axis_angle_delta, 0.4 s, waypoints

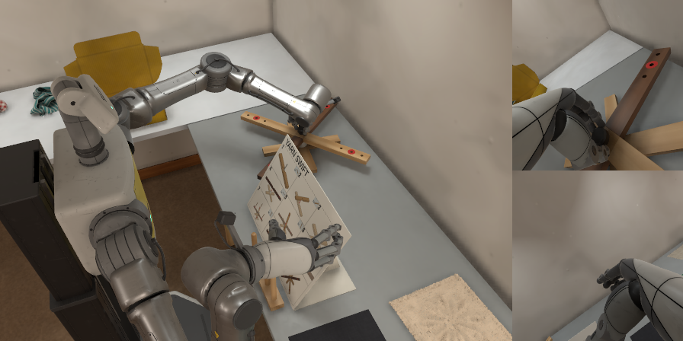R 422 -370 456, 53 73 -43, 81 -59 0, 104, tips 9 -10 133, 25 112 135, 7 113 135, -11 113 131. L 729 332 92, 0 0 -100, 17 -98 0, 27, tips 15 -29 134, 26 -72 136, 7 -73 135, -11 -43 71. Base. Camera 193 -866 1125, 20 70 -69, 94 -33 -6

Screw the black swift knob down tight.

right position: 0.0 0.0 0.0; rotation: -0.36 0.91 -0.19 0.2
left position: -0.1 0.1 0.0; rotation: -0.01 0.00 -1.00 38.6; gripper: 0.8; thumb: 0.5 -4.0 -1.8; index: -0.3 2.0 -0.7; middle: -0.1 2.0 -0.9; ring: 0.0 0.0 -0.3
base: 0.0 0.0 0.0
